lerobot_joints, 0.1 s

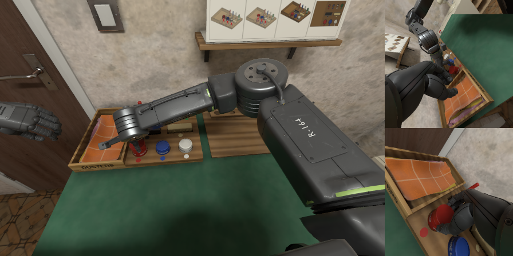R joints 99 5 -107 96 59 -68 88, 502 109 866, 0 -1 -100, 97 24 0, 44, tips 14 10 105, 18 67 105, 3 66 105, -11 59 102, -23 60 92. L joints 94 78 -78 105 123 -77 -72, 455 300 1001, 28 -2 -96, 9 100 1, 19, tips 16 -28 105, 18 -60 105, 3 -60 105, -10 -61 102, -23 -62 92. Torso joints 625. Base. Head -12 46. Camera 133 -14 1296, 68 -14 -72, -20 -98 0
{"right_j1.pos": 98.8, "right_j2.pos": 4.6, "right_j3.pos": -106.5, "right_j4.pos": 96.1, "right_j5.pos": 58.6, "right_j6.pos": -68.1, "right_j7.pos": 88.0, "right_grip.pos": 54, "right_thumb_x.pos": 14.1, "right_thumb_y.pos": 9.9, "right_thumb_z.pos": 104.8, "right_index_x.pos": 18.1, "right_index_y.pos": 66.9, "right_index_z.pos": 105.4, "right_middle_x.pos": 3.3, "right_middle_y.pos": 65.9, "right_middle_z.pos": 105.4, "right_ring_x.pos": -10.7, "right_ring_y.pos": 58.6, "right_ring_z.pos": 102.5, "right_little_x.pos": -23.1, "right_little_y.pos": 59.6, "right_little_z.pos": 91.9, "left_j1.pos": 94.2, "left_j2.pos": 77.5, "left_j3.pos": -78.1, "left_j4.pos": 105.0, "left_j5.pos": 123.3, "left_j6.pos": -77.1, "left_j7.pos": -71.9, "left_grip.pos": 24, "left_thumb_x.pos": 15.7, "left_thumb_y.pos": -28.3, "left_thumb_z.pos": 104.9, "left_index_x.pos": 17.9, "left_index_y.pos": -59.8, "left_index_z.pos": 105.4, "left_middle_x.pos": 3.3, "left_middle_y.pos": -59.9, "left_middle_z.pos": 105.1, "left_ring_x.pos": -10.4, "left_ring_y.pos": -60.6, "left_ring_z.pos": 101.9, "left_little_x.pos": -23.0, "left_little_y.pos": -62.1, "left_little_z.pos": 92.0, "t1.pos": 624.7, "forward.pos": 0.0, "left.pos": 0.0, "turn_left.pos": 0.0, "pan.pos": -11.6, "tilt.pos": 45.9}

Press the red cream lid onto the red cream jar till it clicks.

{"right_j1.pos": 98.8, "right_j2.pos": 4.8, "right_j3.pos": -106.6, "right_j4.pos": 96.3, "right_j5.pos": 58.3, "right_j6.pos": -68.1, "right_j7.pos": 88.2, "right_grip.pos": 37, "right_thumb_x.pos": 17.0, "right_thumb_y.pos": 48.0, "right_thumb_z.pos": 92.7, "right_index_x.pos": 17.0, "right_index_y.pos": 41.8, "right_index_z.pos": 99.4, "right_middle_x.pos": 3.9, "right_middle_y.pos": 50.3, "right_middle_z.pos": 101.2, "right_ring_x.pos": -10.6, "right_ring_y.pos": 58.0, "right_ring_z.pos": 102.3, "right_little_x.pos": -23.0, "right_little_y.pos": 59.5, "right_little_z.pos": 91.9, "left_j1.pos": 94.2, "left_j2.pos": 77.6, "left_j3.pos": -78.1, "left_j4.pos": 105.0, "left_j5.pos": 123.4, "left_j6.pos": -77.1, "left_j7.pos": -72.0, "left_grip.pos": 23, "left_thumb_x.pos": 15.8, "left_thumb_y.pos": -28.3, "left_thumb_z.pos": 104.9, "left_index_x.pos": 17.7, "left_index_y.pos": -59.6, "left_index_z.pos": 105.6, "left_middle_x.pos": 3.3, "left_middle_y.pos": -59.7, "left_middle_z.pos": 105.3, "left_ring_x.pos": -10.4, "left_ring_y.pos": -60.6, "left_ring_z.pos": 101.9, "left_little_x.pos": -23.0, "left_little_y.pos": -62.2, "left_little_z.pos": 92.0, "t1.pos": 624.7, "forward.pos": 0.0, "left.pos": 0.0, "turn_left.pos": 0.0, "pan.pos": -11.5, "tilt.pos": 45.9}
